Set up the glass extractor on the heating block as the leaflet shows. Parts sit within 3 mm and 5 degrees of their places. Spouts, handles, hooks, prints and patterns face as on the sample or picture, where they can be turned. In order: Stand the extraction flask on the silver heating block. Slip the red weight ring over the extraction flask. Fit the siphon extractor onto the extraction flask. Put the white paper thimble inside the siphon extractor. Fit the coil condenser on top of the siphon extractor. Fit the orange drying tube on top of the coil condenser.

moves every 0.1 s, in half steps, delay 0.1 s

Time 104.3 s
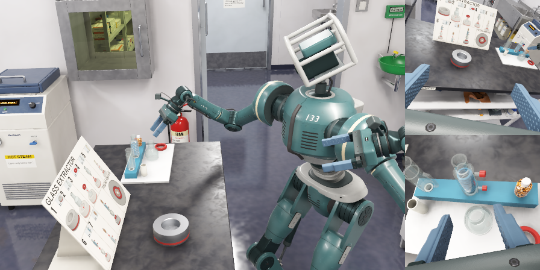C525 R438690651435573480470500595055e530694686 L577635489409533526523488596110e653687472

R485546493e507520487
R483548494502500502500
R483544494
R487534495500500500500
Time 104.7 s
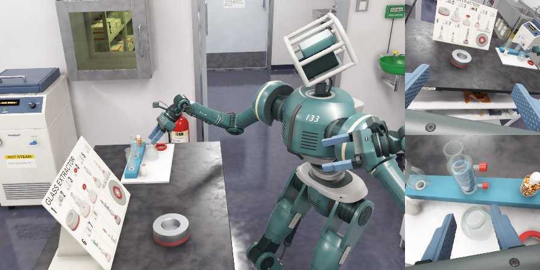C525 R435700650434573480470499595045e532697684 L577635489409533526523488596110e653687472

R490524497
hold
hold
hold
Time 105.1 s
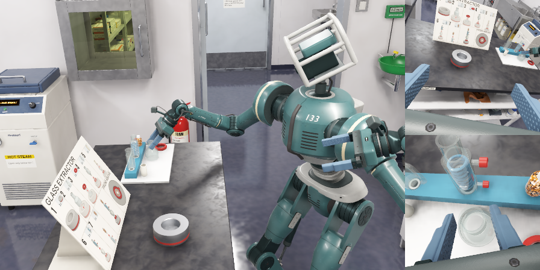C525 R433704650435573480470499595045e532699683 L577635489409533526523488596110e653687472

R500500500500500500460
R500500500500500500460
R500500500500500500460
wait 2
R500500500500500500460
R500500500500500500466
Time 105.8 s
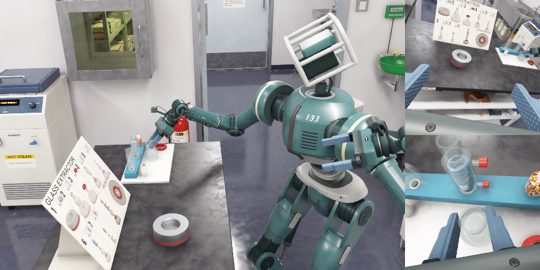C525 R433704650434573480470499595031e532699683 L577635489409533526523488596110e653687472

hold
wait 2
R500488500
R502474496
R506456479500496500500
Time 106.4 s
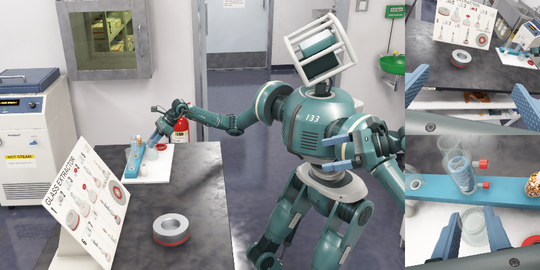C525 R433703649435573480470499595030e532698683 L577635489409533526523488596110e653687472

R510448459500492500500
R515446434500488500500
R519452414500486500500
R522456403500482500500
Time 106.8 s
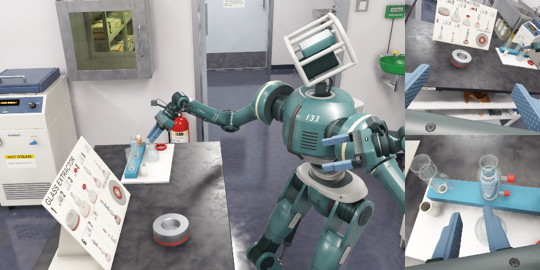C525 R436692638436573476464499593024e526694683 L577635489409533526523488596110e653687472

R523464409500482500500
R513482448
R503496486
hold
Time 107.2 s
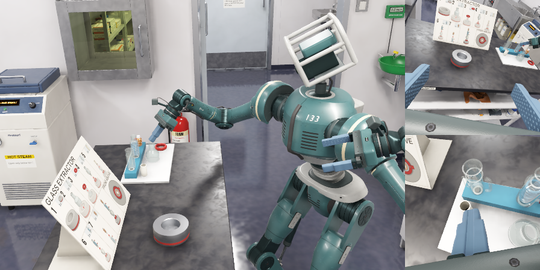C525 R440686623439573471456499590000e519689681 L577635489409533526523488596110e653687472

R500500502500500500540
R501502510500502500540
R500506522500504500540
R498514542500506500540
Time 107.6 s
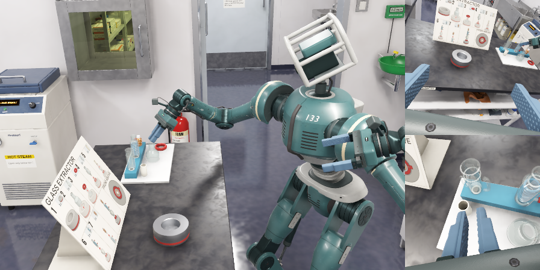C525 R440686625438573471456499590017e519689682 L577635489409533526523488596110e653687472

R498518559500510500533
R499520564500510500500
R500518564500510500500
R500516556500510500500
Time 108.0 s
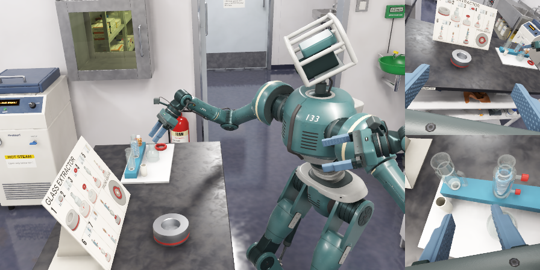C525 R439690637436573475462499593053e526692684 L577635489409533526524488596110e653687472

R499514546500508500500
R499510532500506500500
R500506522
R499502512500502500500
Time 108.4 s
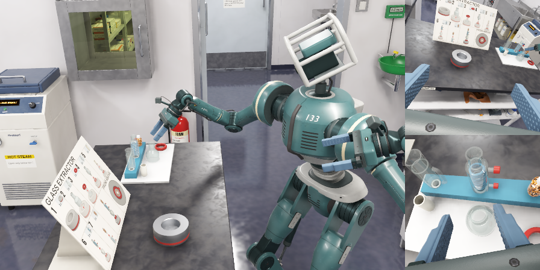C525 R439693646435573478467499594055e531695685 L577635489409533526524488596110e653687472

hold
hold
R498508498500500500490
R494516497
R489528495
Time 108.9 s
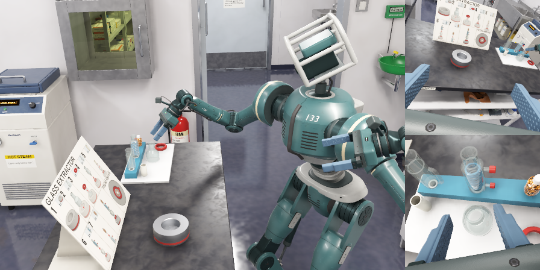C525 R439693647435573478468499595052e531695686 L577635489409533526523488596110e653687472

R487536493502500498500
R485538493
R485534495e501514488
R490526497
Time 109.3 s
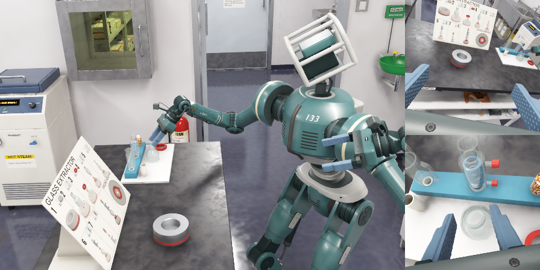C525 R436700646436574479468499595045e531697684 L577635489409533526523488596110e653687472

R494518497
hold
hold
hold
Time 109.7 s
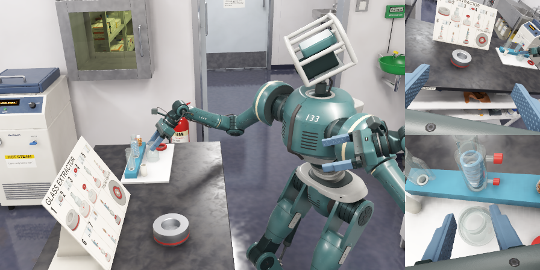C525 R435705646436574479468499595045e532699683 L577635489409533526523488596110e653687472

R500500500500500500460
R500500500500500500460
R500500500500500500460
R500500500500500500464
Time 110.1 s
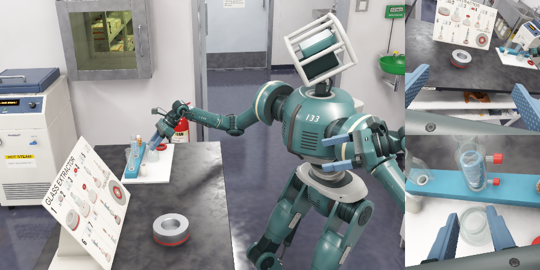C525 R435705646436574479468499595032e532699683 L577635489409533526523488596110e653687472

hold
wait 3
R500488500
R502474496
R504458481500496500500
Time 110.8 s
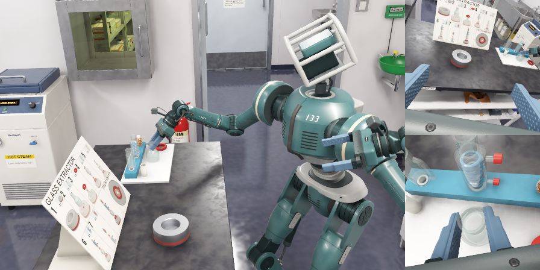C525 R435704646436574479468499595030e531698683 L577635489409533526523488596110e653687472

R508448461500492500500
R514446436500488500500
R520450418500486500500
R523454407500484500500
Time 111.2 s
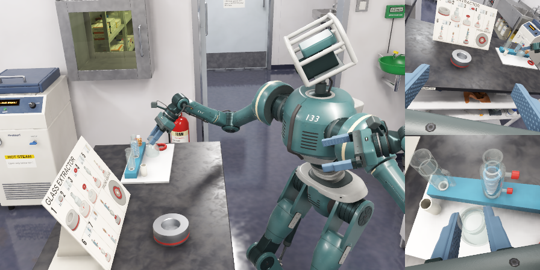C525 R437694637437574476463499593030e526693683 L577635489409533526523488596110e653687472

R522460403498482500500
R524470399498480500500e457488468
R524478397500480502500e455496456
R524484397500482500500
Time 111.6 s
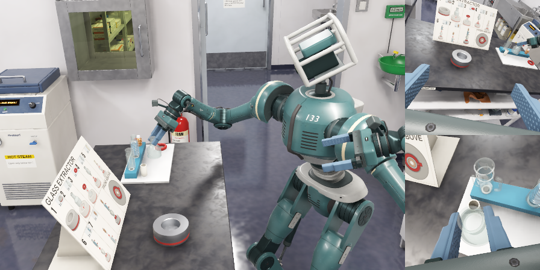C525 R442685616441574468451499587030e516688679 L577635489409533526523488596110e653687472

R526486397498482500500
R526490395498482500500
R526494395500484500500
R524498397500486500500
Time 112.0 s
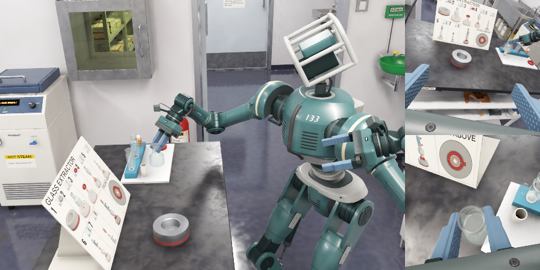C525 R447683594446574460440499580030e506688666 L577635489409533526523488596110e653687472

R524500397498486500500e476512420
R524502397498486500500e482514417
R526504397500486500500
R526504397500486500500
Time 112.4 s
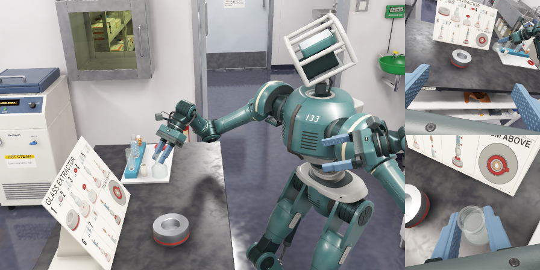C525 R452683571450574454432500573030e501690649 L577635489409533526523488596110e653687472

R526504397500486500500
R526506397500484500500
R526506397498484500500
R522506403498486500500
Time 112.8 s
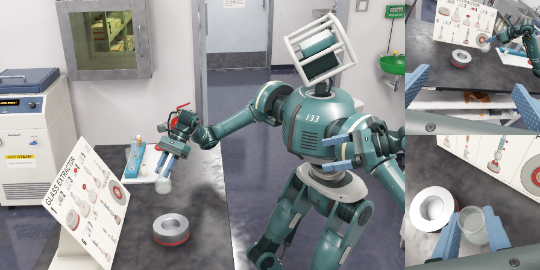C525 R457685548456574449424500565030e498690632 L577635489409533526523488596110e653687472

R523506407500488500500
R520508420500490500500
R517510432498490500500e511500449
R515514446498490500500
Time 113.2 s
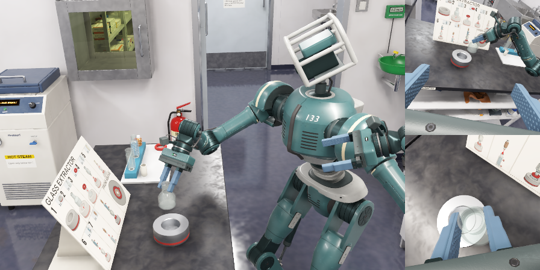C525 R462686527461574445418500558030e498687617 L577635489409533526523488596110e653687472

R512518459500490500500
R506518475
R503516488498498500500
R502510496
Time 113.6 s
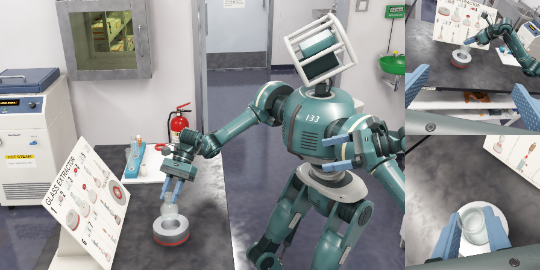C525 R464690518465574443415500553030e500688611 L577635489409533526523488596110e653687472

hold
hold
R500508502
R500518502502500500500
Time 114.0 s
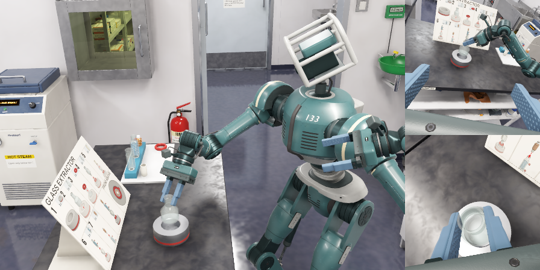C525 R465691517465574442415501552030e501689611 L577635489409533526523488596110e653687472

R500532500
R500540500500498500500
R500542500
R500536500500500500500
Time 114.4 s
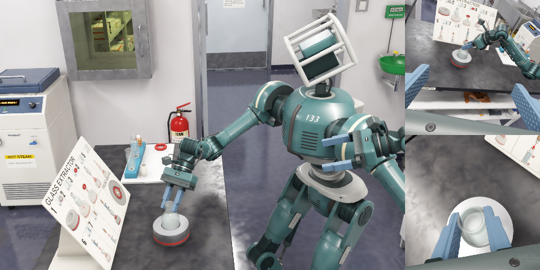C525 R465699518465574442414500552030e502691613 L577635489409533526523488596110e653687472

R500528500
R500518500
R500510502
hold
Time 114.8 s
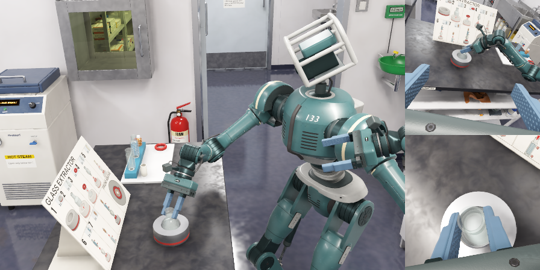C525 R465704518465574442414500552030e503694614 L577635489409533526523488596110e653687472

hold
hold
R500502500500500500519
hold
hold
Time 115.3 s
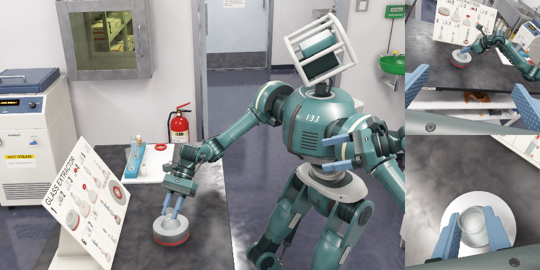C525 R465704518465574442414500552034e503694614 L577635489409533526523488596110e653687472

hold
hold
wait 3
R505490508
R510478515
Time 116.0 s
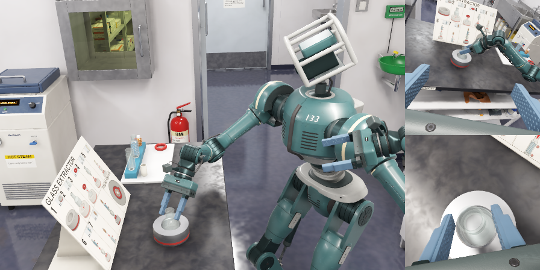C525 R465705518465574442414500552049e503694614 L577635489409533526523488596110e653687472

R515468527
R516462539500500500535
R510468563500506500500
R503480584500512500500e500512556
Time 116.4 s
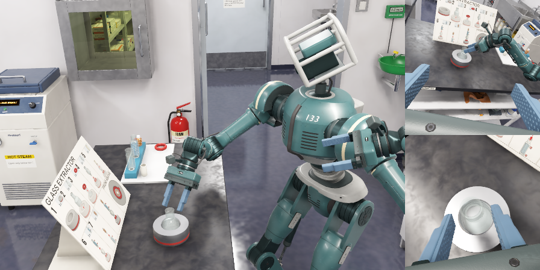C525 R468698523465574442414500552052e502694618 L577635489409533526524488596110e653687472

R494492599500516500500
R489500606500516500500
R487506608500516500500
R485508608500518500500
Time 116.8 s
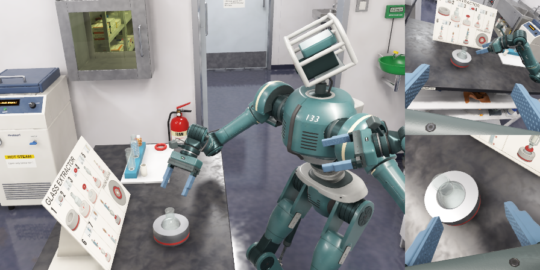C525 R467695544459573446420500560084e502696634 L577635489409533526524488596110e653687472

R485510608502518500500
R485508610502518500500e527498592
R485508608500518500500e534494593
R485508608500516500500e538488595
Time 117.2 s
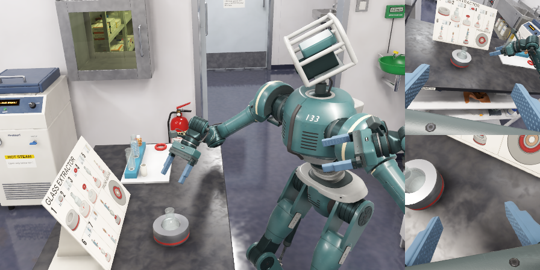C525 R464696568452573452429499570084e507697654 L577635489409533526524488596110e653687472

R485508608500516500500
R487508608500518500500
R487508608500518500500
R485506608500518500500e560474576
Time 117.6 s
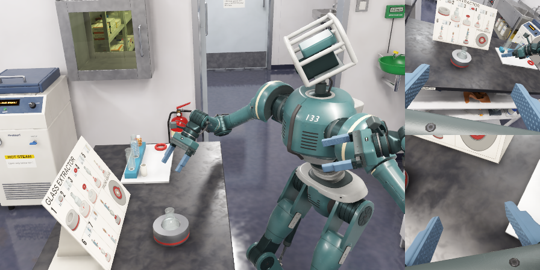C525 R461698591446573458438499579084e516692675 L577635489409533526524488596110e653687472

R487506606500518500500e564490558
R487508608502518500500e569508541
R485510610502518500500
R485510610500518500500
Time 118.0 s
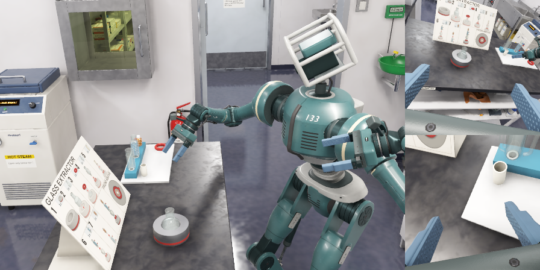C525 R458699615441573465449499586084e531690689 L577635489409533526524488596110e653687472

R485510612500518500500
R485510612500518500500
R485512612500520500500
R487512610502520500500
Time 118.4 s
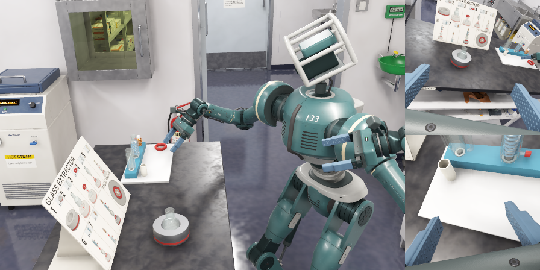C525 R455700639436572473460499592084e545695692 L577635489409533526524488596110e653687472

R487512606502516498500
R486512600500514498500
R483514588500514500500
R481518572500514502500
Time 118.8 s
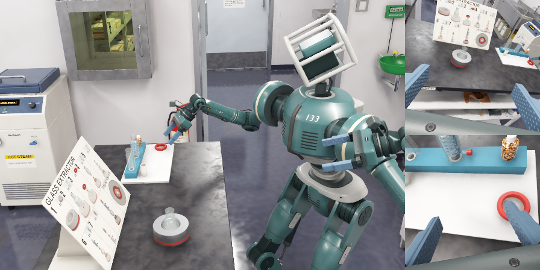C525 R452702662434573481472499596084e552698692 L577635489409533526524488596110e653687472

R479524552500512500500
R480526536500508500500
R480520518
R486516505
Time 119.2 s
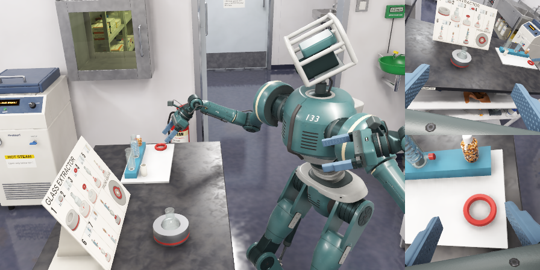C525 R448707674432572486480499598084e553698692 L577635489409533526524488596110e653687472

R494508501502502500500
hold
R500500498
hold
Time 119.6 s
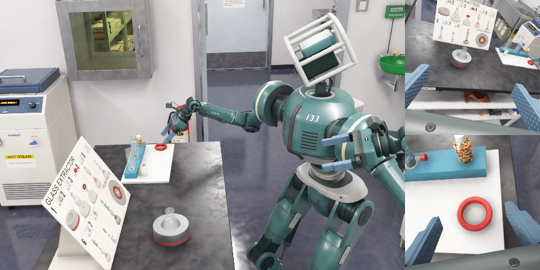C525 R446709675432572488481499598084e552698691 L577635489409533526523488596110e653687472

R498502500500500500493
R494508499
R490518497
R484532498
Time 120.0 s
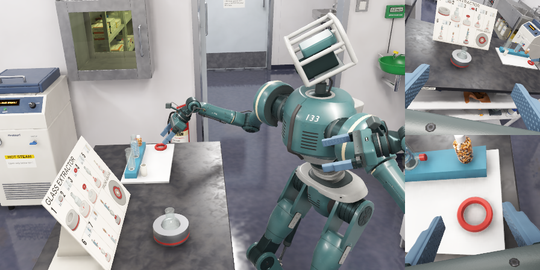C525 R445710675432572488481499598077e552698691 L577635489409533526523488596110e653687472

R482540498498498500500
R483534496
R487522495
R494510499
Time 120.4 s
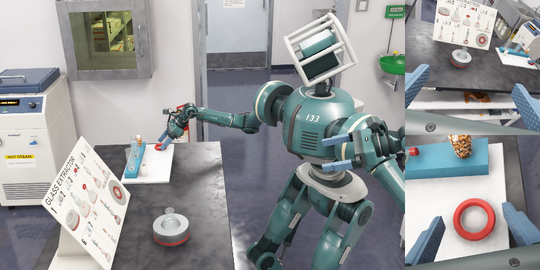C525 R442717674432572486480500598077e550700690 L577635489409533526523488596110e653687472

hold
hold
R500500500500500500460
R500500500500500500460
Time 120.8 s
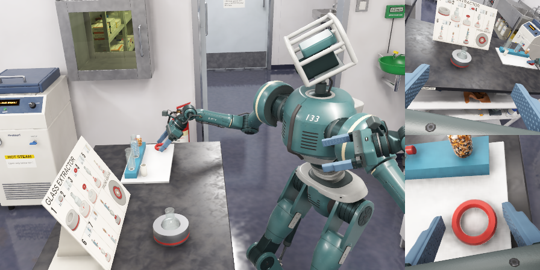C525 R441718674432572487480499598077e550700690 L577635489409533526523488596110e653687472

R500500500500500500460
R500500500500500500460
R500500500500500500490
R500500500500500500490
R500500500500500500490
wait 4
R500488500
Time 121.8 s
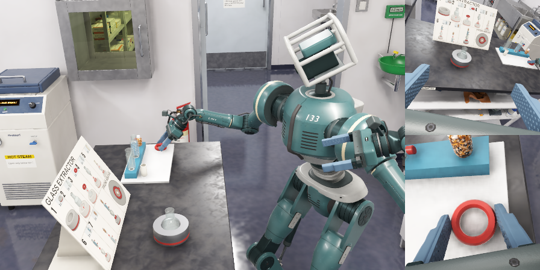C525 R441718674432572487480499598058e550700690 L577635489409533526523488596110e653687472

R500474496
R502462480500496500500
R508458457500492500500
R511460431500488502500
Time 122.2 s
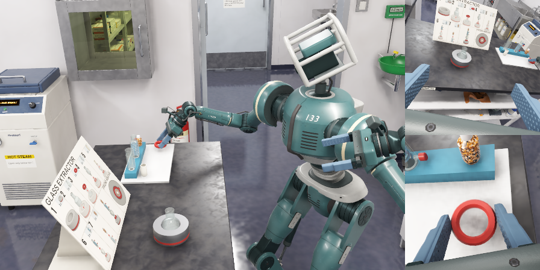C525 R441713671433572485478500598058e549699690 L577635489409533526523488596110e653687472

R513468410500486500500
R514476400500486500500
R515480394500484500500
R517484394500484500500
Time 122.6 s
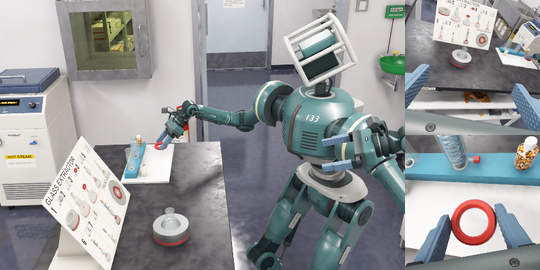C525 R444707651434572479468499595058e544697690 L577635489409533526523488596110e653687472

R515484394500484500500
R515484394498484500500
R517482394498484500500
R517482394500482500500
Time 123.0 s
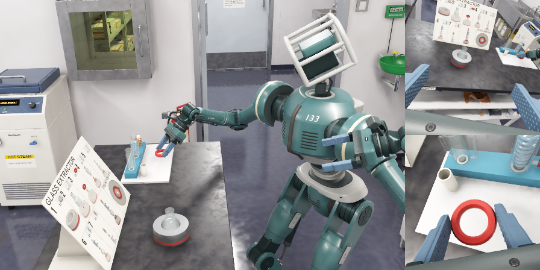C525 R448704628438573471457499590058e536694689 L577635489409533526523488596110e653687472

R516484396500482500500
R515484394498482500500
R517482394498484500500
R517482394498484500500
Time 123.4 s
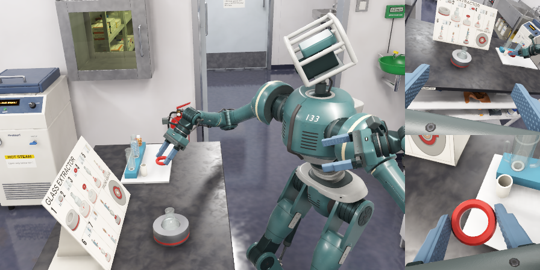C525 R451701605442573464446499584058e523691683 L577635489409533526523488596110e653687472

R517484392498482500500
R515484394500482500500
R517482394500484500500e459520410
R517482394498484500500e464516407
